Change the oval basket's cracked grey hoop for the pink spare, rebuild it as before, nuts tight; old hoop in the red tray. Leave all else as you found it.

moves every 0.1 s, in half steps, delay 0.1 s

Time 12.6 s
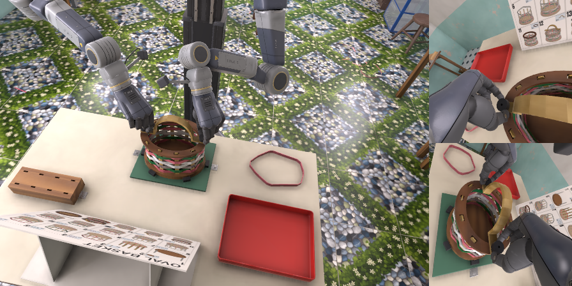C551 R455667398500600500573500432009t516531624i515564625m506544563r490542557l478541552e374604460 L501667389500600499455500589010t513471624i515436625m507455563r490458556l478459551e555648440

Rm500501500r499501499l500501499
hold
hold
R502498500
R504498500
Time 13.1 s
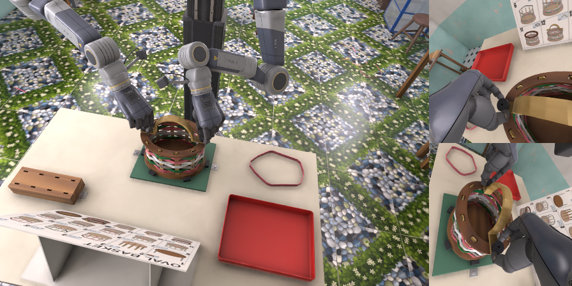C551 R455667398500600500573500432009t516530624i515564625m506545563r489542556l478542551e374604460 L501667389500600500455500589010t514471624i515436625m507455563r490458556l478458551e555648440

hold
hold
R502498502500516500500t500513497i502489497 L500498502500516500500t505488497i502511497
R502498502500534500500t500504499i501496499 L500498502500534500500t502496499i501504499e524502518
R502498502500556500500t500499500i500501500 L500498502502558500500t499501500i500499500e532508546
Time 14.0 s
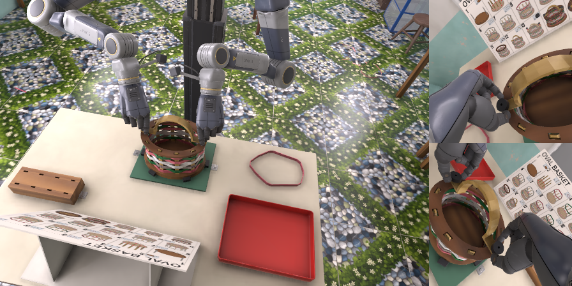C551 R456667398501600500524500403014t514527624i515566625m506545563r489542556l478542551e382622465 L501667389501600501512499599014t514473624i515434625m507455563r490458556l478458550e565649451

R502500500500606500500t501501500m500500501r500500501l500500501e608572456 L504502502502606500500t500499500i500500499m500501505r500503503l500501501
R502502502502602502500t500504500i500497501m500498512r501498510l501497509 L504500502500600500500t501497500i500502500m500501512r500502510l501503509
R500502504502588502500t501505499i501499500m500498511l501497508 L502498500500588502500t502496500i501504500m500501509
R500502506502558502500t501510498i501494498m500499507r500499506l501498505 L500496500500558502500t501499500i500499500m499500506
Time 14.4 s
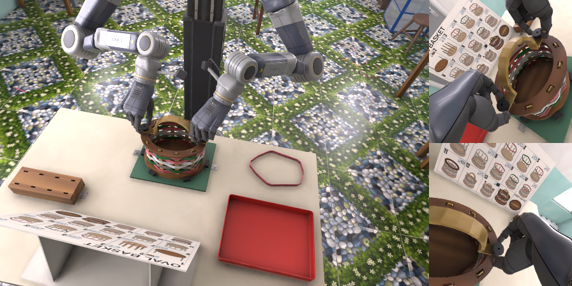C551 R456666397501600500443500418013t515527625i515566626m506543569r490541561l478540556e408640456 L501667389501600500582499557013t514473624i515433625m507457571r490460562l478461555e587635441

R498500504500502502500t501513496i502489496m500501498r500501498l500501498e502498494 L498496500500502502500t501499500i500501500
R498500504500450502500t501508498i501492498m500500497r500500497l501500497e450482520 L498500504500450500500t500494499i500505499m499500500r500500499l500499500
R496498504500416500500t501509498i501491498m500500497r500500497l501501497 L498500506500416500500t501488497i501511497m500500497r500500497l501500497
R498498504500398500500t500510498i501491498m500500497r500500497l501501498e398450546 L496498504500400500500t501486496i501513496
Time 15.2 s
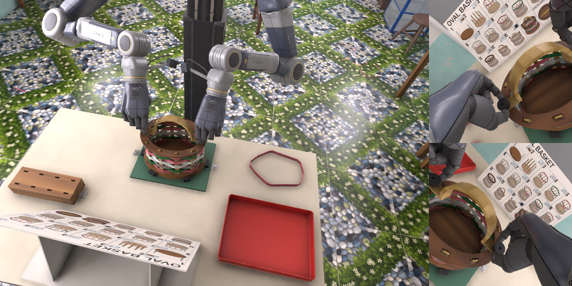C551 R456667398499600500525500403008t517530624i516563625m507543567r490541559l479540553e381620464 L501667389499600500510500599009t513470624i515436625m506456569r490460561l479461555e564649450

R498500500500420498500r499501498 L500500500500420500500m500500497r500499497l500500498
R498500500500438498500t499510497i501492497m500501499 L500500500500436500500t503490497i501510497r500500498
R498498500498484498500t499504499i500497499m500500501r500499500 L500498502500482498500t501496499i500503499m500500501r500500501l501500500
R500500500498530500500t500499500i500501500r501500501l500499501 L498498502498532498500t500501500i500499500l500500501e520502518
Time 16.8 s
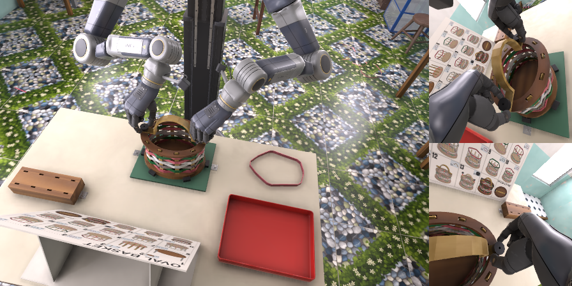C551 R456667397500600500439500421011t515528624i516565625m507543574r490540566l479539560e405639456 L501667389500600500585500552011t515472624i516436625m507456572r490459565l478461558e584639445

R498498504500398500500i502487496m500500497r500500497l501500497 L498498502500398500500t502487497i501512497m500500497r500500497l501499498
R498498502500392500500m500500497r500500497l501501497e394428542 L498498502500392500500t503486497m500500497r500500497l501499498
R498498502500394498500m500500497 L498498502500394498500m500500497l500500498e404540510
R498500502500402498500t499513496m500500497r500500497l500500498 L498498502500402498500t504486496m500500497r500500497l500500498e428518472
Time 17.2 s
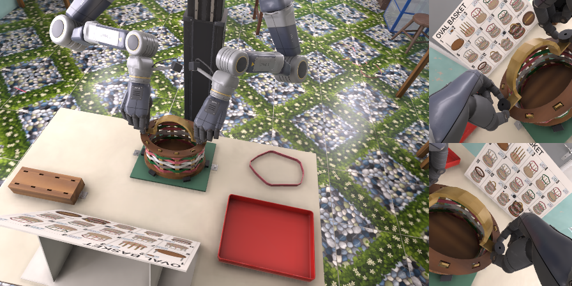C551 R456667398499600500509500400009t517530624i516564625m507543570r490540562l479540556e384625464 L501667389499600500527500596010t513471624i515436625m507456569r490460561l479460555e566650453

R500500502500412498500m500500497r500500497l500500498 L500500502500410498500
R500498500500424498500 L500500500500422500500i502512496m500500497r500499497l500499498
R498498498500438498500t499510497i501490497m500500498l500500498 L498500500498438500500t503489497i501510497
R500498498498482498500t500504499i501496499m500500501r500500501l501500500 L498498500498484498500t501496499i500504499m499500500r499500500l501500500e492494478
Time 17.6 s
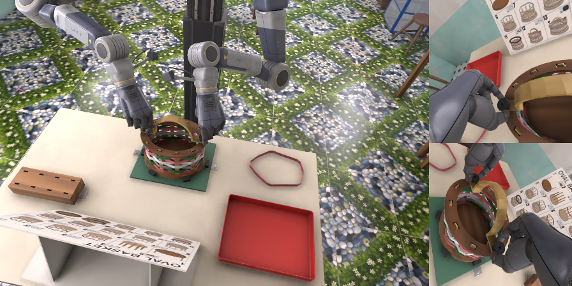C551 R456667398500600501565501424009t516530624i516564625m507544567r490540559l479540554e374606461 L501667389499600500466500594009t513471624i515436625m507456565r490459558l479459553e555650444

R500498500498532500500t500499500i500501500l500500501 L500498502500532498500t500501500i500499500m500500502r500501502l500501501
R502500502500564500500t500499500i500502500 L500500502500564500500t500502500i500498500e536508550
R500500500500580500500t500498500i500503500l500500501 L500500502500580500500t500503500i500497500
R502498498500590500500t500498500i500502500 L502498502500588500500t500503500i500497500e556494538
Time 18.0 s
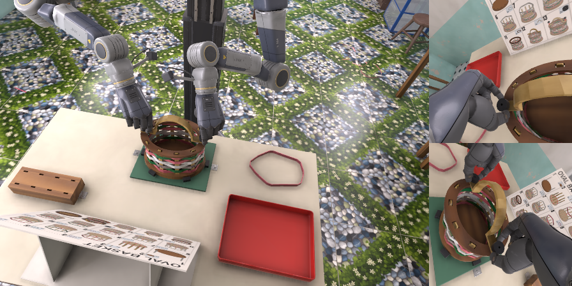C551 R456667398500600501549500413012t516528624i516566625m507543568r490540560l478540554e377614464 L501667389500600500485500599012t514472624i515434625m507456566r490460559l478460553e559650449

R502496498498600502500 L502498500500598500500
R502498498498606502500t500501500i500498500e598580462 L504500500500604500500t501500500i500501500m500500502r500500502l500500502
R502500500500608500500t499500500i499499500m500500503r500500502l500500502 L504500500500606500500i500501500m500500504r500500503l501501504
R502500502500598502500t499500500i499497500m499500507r500500506l500499505e600546450 L504500500500598502500t501495500i500504500m499500507r500500506l501501506
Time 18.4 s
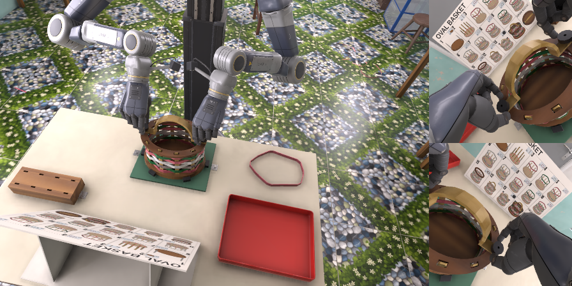C551 R456666397501600500469500405014t516526624i516567625m507544568r490540560l478540555e400637459 L500667389501600500562499579015t514475624i515432625m507456568r490460561l478460555e579642448

R502500504502580502500t500502500i499500500m499500506 L504498500500580502500i500504500
R502500502500542502500t500506499i501495499m500500502r500500502l501500502 L502496500500544502500t501500500i500501500
R500500502500490502500t501512497i502490497m500500497r500501498l501501498 L498496500500492500500t501496499i501504499r500499500l500499500
R498500502500444500500t501514496i502487496r500500497e446482524 L498500504500444498500t501491497i502509497m500500497r500500497l500500497
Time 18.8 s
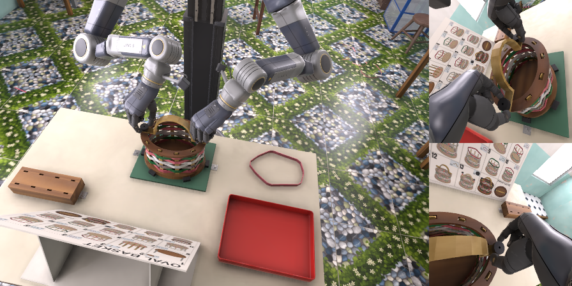C551 R456667397500600500430500429012t516528624i515566625m506543574r490540565l478539559e410640454 L501667389500600500591500542012t515473624i515434625m506457574r490460566l479461560e587635442

R498498504500412500500m500500497r500500497l501500497 L498500506500414500500
R498498504500398500500m500500497r500500497l500500498e396446544 L498498504500398500500t502490498i501509498m500500497r500500497l501500497
R498498502500392500500t500512497m500500497r500500497l500500498 L496496500500392500500t504488497i501509497m500500497r500500497l501499497
R498498502500394498500m500500497r500500497l500500498e404412528 L496498500500394500500m500500497e406540508
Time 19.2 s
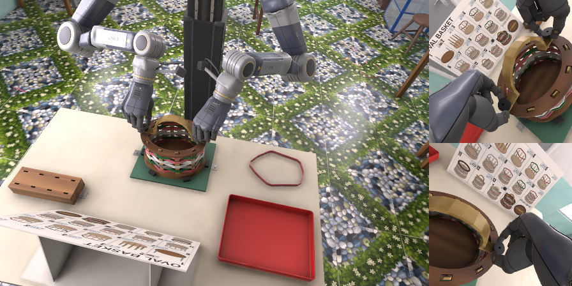C551 R456667398499600500489500401009t516530624i516564624m506543569r490540561l479540556e389630463 L501667389500600500546500589010t513472624i516437625m506456571r491460563l479461556e570648453

R500500502500404498500m500500497r500500497l500501498 L498500502500402500500t505487497i501509497m500500497r500500497l500500498e428516476
R500500502500412498500 L500500502500410498500m500500497r500500497l500500498
R500498500500422498500m500500497r500501498l500501498 L500500502498422498500m500500497l500500498
R500498500500436498500 L498498502498436500500m500500497r499499498l500499498e462490442
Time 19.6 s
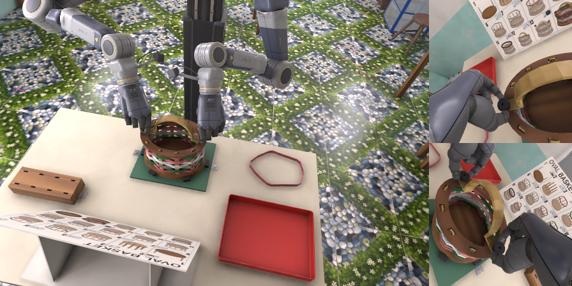C551 R456667398499600501555501417009t516530624i515564624m507543566r490540558l479541553e375609462 L501667389500600501478499597010t513472624i516437624m506456567r491460559l479460553e557650446

R500498498498462498500 L498498500498460500500
R500498498498486498500m500501499r499501499l500501499 L498498500500484500500t506488497m500499498r499499499l500499499
hold
Lm500499498r500499499l500499499
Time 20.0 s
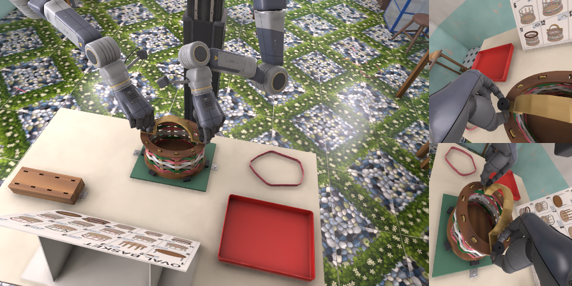C551 R456667398500600500573500432009t517530624i515564624m507544564r490541557l478541552e374603460 L501666389500600500455500589010t513471624i516436624m506456564r490459558l479459552e554649441

Rt499512497m500501499r500501499l500500499
hold
Lr500499499
hold
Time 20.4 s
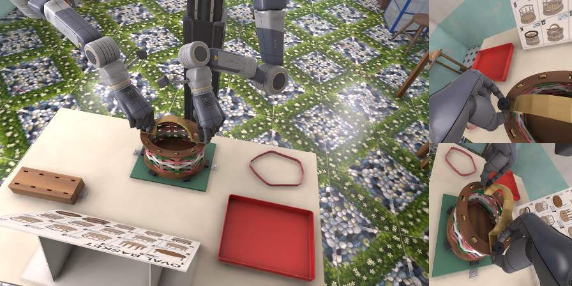C551 R456667398500600500573500432010t517530624i515564624m507545562r490542556l478542551e374603460 L501666389500600500455500589010t514471624i516436624m506455562r490458557l478458551e554649441

L500500502
hold
hold
hold
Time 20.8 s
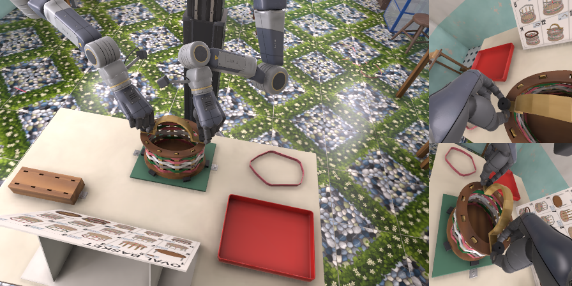C551 R456667398500600500573500432010t517530624i515564624m507545562r490542556l478542551e374603460 L501666389500600500455500589010t514471624i516436624m506455562r490458556l478458551e554649441

R502500502500514500500t499509497i501492498r500501500 L498498500500516500500t504492498i500508498r500499500
R502500502500534500500t499503499i500497499r500501500 L498498500500534500500t501497499i500503499r500499500
R502500502500558500500t501499500i500501500r500499500 L498500500500558500500t500501500i501499500r500501500e532508544
R502500500500576502500t501498500i500502500r500499500 L498500502500578500500t500502500i501498500r500501500e544506556
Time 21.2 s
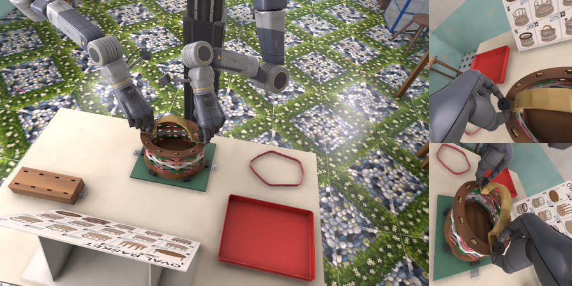C551 R456667398500600500560500420011t515529624i515564624m507545562r490543556l478542551e376611463 L501666389500600501471499596011t515471624i515435625m506455562r490457556l478458551e558650447

R500498500500590502500t501498500i500502500 L500498502498590500500t500501500e556498548
R502498500500598500500 L502498500498596500500
R502498500500602500500t501502500i500499500 L504500500500600500500i499498500m500501512r500502510l501503509
R502498500500606502500t499501500i500502501m500498512r500498510l501497509e604572456 L504500500500606500500t501495500i500503500m500501511r500501509l501503508
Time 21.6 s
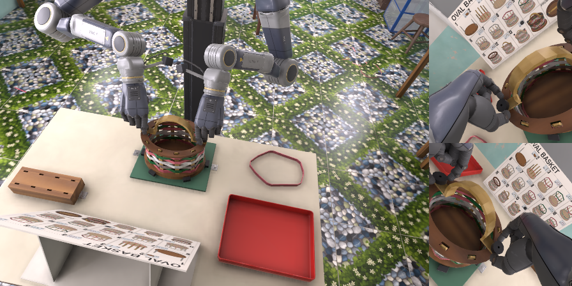C551 R456667398501600500506500400014t516527624i515567624m507545562r490542556l478542551e386627463 L500666389501600500530500595014t515473624i516433625m506455562r490458556l478458551e568649453

R502500502500604502500t499506499i500497500m500498511r500498509l501498508 L504500500500604500500t501490498i501508498m500500505r500500504l500501503
R502502502500590502500t500510497i501493498m500500506r500500504l501499504e592534452 L504498500500590502500t501487497i501512497m500500497r500500497l500500497
R502502502500558502500t502514497i502488497m500500497r500500497l501501498 L502498498500556502500t500488497m500500497r500500497l501500497
R500500502500502502500m500500497r500500497 L500496498500500502500i501511497m500500497r500500497l501499498
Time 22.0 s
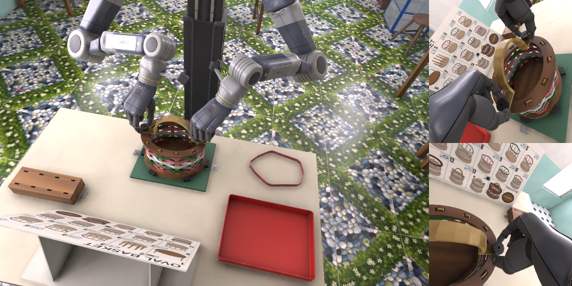C551 R456666397501600500433500426010t514529623i516565624m507543571r490541563l479539557e410640453 L501667390500600500589500546009t517470624i516435624m506456569r490460562l479461556e587635441

R498500502500450500500t503512497i501490497m500500497r500500497l500501498 L500498500500452500500t499488497m500500497r500500497l501499498
R496500504500416500500t503513497i501489497m500500497r500500497l500500498e418466538 L500498500500416498500
R498500502500398500500l500500498 L500498498500398498500m500500497r500499497l500500498
R498500502500392500500t499513496m500500497r500501497l500501498e394428542 L500498498500392500500
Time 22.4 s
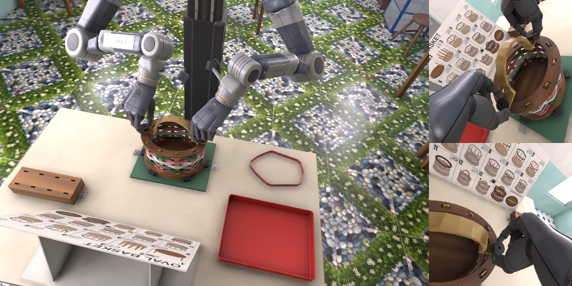C551 R456666398500600500467500406009t517530624i516564624m507543567r490540559l479540554e395634461 L501667390500600500564500577008t515469624i516435624m506456566r491460559l479460553e577645450

R498500502500394500500 L502498498500394500500e408540512
R498500502500402500500 L504498498500402498500m500499498r499499499l500499499e428518478
R500500500500410500500m500501498r499501499l500501498 L504498498498412498500
R500500500500422500500 L504498500498422498500e452496444
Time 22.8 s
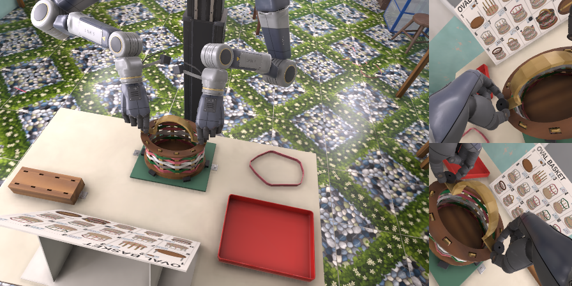C551 R456667398500600501541501409009t517530624i516564625m507543565r490541557l478541552e378614463 L501667389500600501494499600009t515470624i516436624m506456563r490458557l479459552e560650448

R500500500498436498500t498510497i501491497r500501499 L504498500498436500500t501489497i501509498r500499499l500499499
R500500498498478498500t499504499i500496499m500500501l500500501 L502498500500480500500t500496499i500504499l500500499
R500500500500528500500t500499500i500501500m500499501r501499501 L502498502500528500500t500501500i500499500r500501500l500501500
R500500500500562500500t500498500i500502500r500499501 L504498502500564500500t500502500i500498500r500501501l500501501e540506548
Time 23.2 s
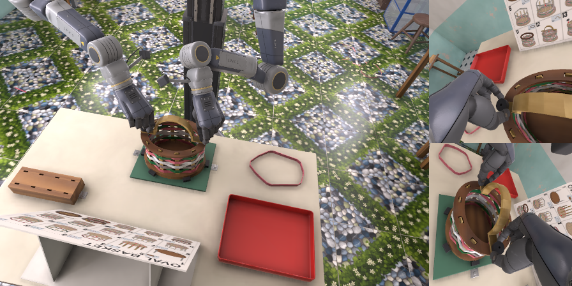C551 R456667398500600500565500424010t517530624i516565625m507544564r490542556l478542551e375608462 L501667389500600500465500594010t515471624i515436625m506455563r490458556l478459551e557650445

R500500500500582500500i500502500 L502498502500582500500t499502500i500498500
R500498498500592500500 L500498502500592500500t499501500e562492538
R502498498500600500500e582592478 L500500502500602500500
R504498500500606502500t499500500i500501500m499500510r500499509l501497508 L502500502500608500500t499497500i500503500
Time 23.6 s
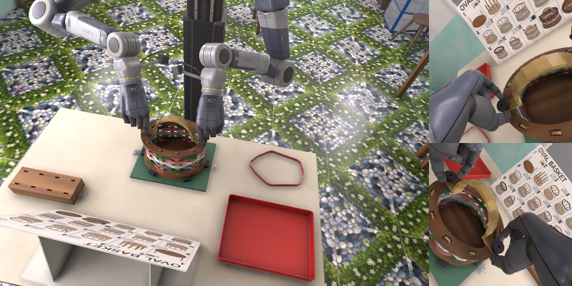C551 R456666398501600500509500400013t517528624i516567625m507543564r490541557l478542552e388628463 L501666389501600500526499597014t515474624i515433625m506455563r490459557l478459552e570648452

R504500500500608502500t499505499i500496499m499500509r500499508l501497506e610568450 L502500502500608502500
R502500502500600502500t500510498i501492498m500501503r500500503l501499502 L502500502500600504500t500499500i500502501m500501512r500501509l501502508
R502500504500580502500t500513497i501489498m500500497r500500497 L502498500500582504500t500496499i501500500
R502500504500542502500t502513497i501491498r500500497 L498496500500544502500t500491498i501506499m500500508r500500505l501500505
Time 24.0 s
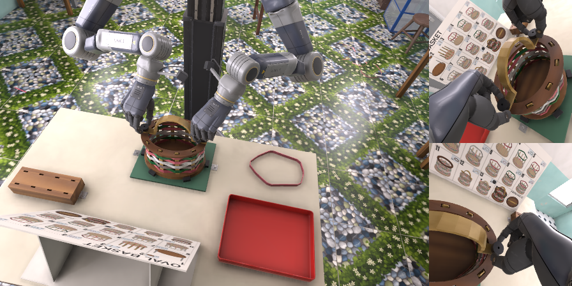C551 R456666397501600500438500421010t514529624i516564624m506544571r490540563l479539557e409640454 L501667389501600500585499553012t515473625i515434625m507457568r490460562l479461556e587635442

R500500502500490502500i501490498m500500497r500500497l500501498e492494498 L496496502500490502500t501486496i502511496m500500498r500499498l501499498
R498500502500444500500t503512497i501489497m500500497r500500497l500501498 L496498506500446500500t501488497i501510497m500500497r500500497
R498500502500414500500m500500497l500501498e414466538 L496498506500414500500t501490497i500507498m500500497r500500497
R500500502500398500500m500500497r500501497l500501498 L496498502500398500500t502489497i500508498m500500497r500500497l500500498
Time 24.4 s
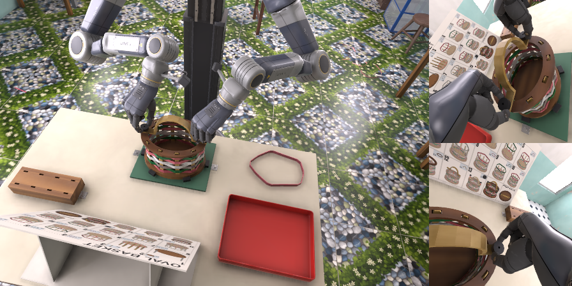C551 R456666397500600500452500412009t515530624i515564624m506543567r490540559l479541554e400636458 L501667389501600500576499565009t514471624i516436625m507456571r490459562l479460556e582641447

R500500502500392500500e396426540 L496498500500392502500t503488496i501510497m500500497l500500498
R500500502500396498500 L498498500500394500500t504486496m500500497r500500497l500500498e404542512
R502502502502404498500m500501499r499501499l500500498 L498498502500402500500m500500497r500499497l500499498e424520478
R502502502502412498500 L498498502498410500500m500500497l500499498
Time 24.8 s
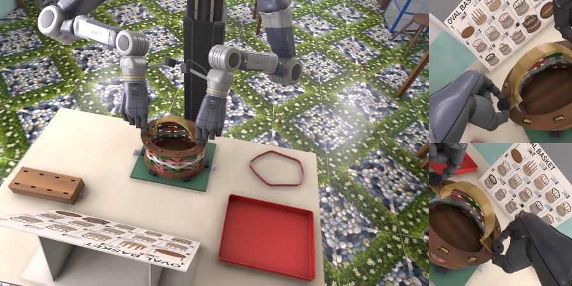C551 R456666398500600500527500404009t516530624i515564624m506543564r490541557l478542552e380618464 L501667389500600501509499600009t513471624i515436624m507456567r490459559l479460554e563650450

R502500502500424498500 L498498502498422500500m500500497r500499498l500499498
R502500502500440498500t500509498i501491498m500501499r500501499 L498498502498438500500t503489497i501507498
R502500500500484498500t500504499i501497499m500500499r500501500 L498498500498484498500t501496499i500503499m500500501r499500500l500500501e490494476
R502500502500532500500t500499500i500501500m500499500r500499500l500500501 L498498500500532498500t500501500i500499500r500500501
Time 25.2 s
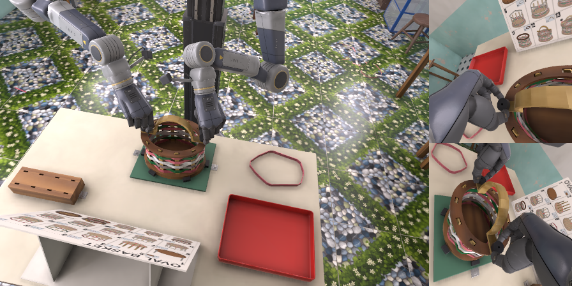C551 R456666398500600500569500428010t515530624i515564625m506545563r490542556l478541551e374604460 L501667389500600500460500592009t513470624i515436625m507456564r490458557l478459552e556649443

R504502502500566500500t500498500i500502500m500499501r500499501 L500498502500566500500t500503500i500498500e540506546
R502500500500584500500i500502500 L500498502500582502500i500498500
R502498498500594500500 L502498502500592500500e566490534
R502498498500604502500 L500498502500600500500t500501500
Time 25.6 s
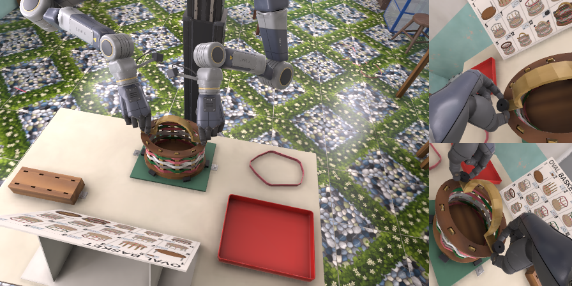C551 R456667398501600501526500404013t515528624i515568625m506544564r490541557l478541552e383623464 L501666389500600500510500600013t513474624i515434625m507456565r490458558l478459553e566649452

R502498498500608502500t500503500i500498500m500500510r500499509l501498508e602584460 L502500500500606500500t502498500m499500509r500501508l501502506
R502498500500610502500t501507498i501493499m500500508r500499507l501498506 L504500500500608502500t503493499i501505499m499500507r500501506l501501505
R500500502500600502500t501511498i501492499m500501502r500500502l501499502e600546452 L504500500500596502500t502489498i501509498m500500501r499500501l500500501
R500500502500580502500t502513497i501490498m500500497 L504498500500576502500t501487497i501511497l501500497
